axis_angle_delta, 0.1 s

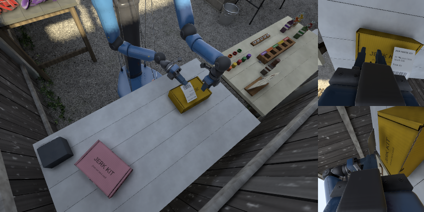R 577 38 149, 93 27 -23, -24 -1 -97, 0. L 661 148 133, -2 0 -100, 1 -100 0, 32. Base. Camera 903 -426 893, -33 29 -90, 53 85 8

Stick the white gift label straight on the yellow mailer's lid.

right position: 0.1 -0.2 0.0; rotation: 0.94 0.32 0.12 0.2; gripper: 0.0
left position: 0.1 -0.2 0.0; rotation: 0.98 0.20 -0.07 0.2
base: -0.1 3.0 0.0
